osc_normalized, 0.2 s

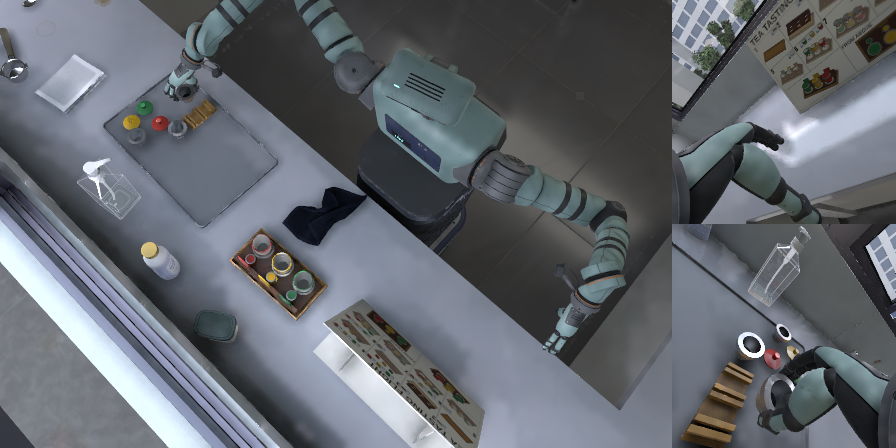R 406 -608 83, 0 -1 -100, 94 -35 0, 47, tips 13 9 105, 17 68 105, 3 70 105. L 253 562 145, 0 0 -100, -94 -34 0, 81, tips 13 10 103, 18 -89 104, 3 -89 105. Base. Camera 781 306 1479, -26 -22 -94, -68 73 2

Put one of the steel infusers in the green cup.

[0.071, 0.275, 0.021, 0.000, 0.000, 0.000, 0.20, 0.000, 0.000, 0.000, 0.000, 0.000, 0.000, 0.000, 0.000, 0.000, 0.000, 0.000, 0.000, 0.000, 0.000, 0.000, -1.00, 0.000, 0.000, 0.000, 0.000, 0.000, 0.000, 0.000, 0.000, 0.000, 0.000, 0.000, 0.000]
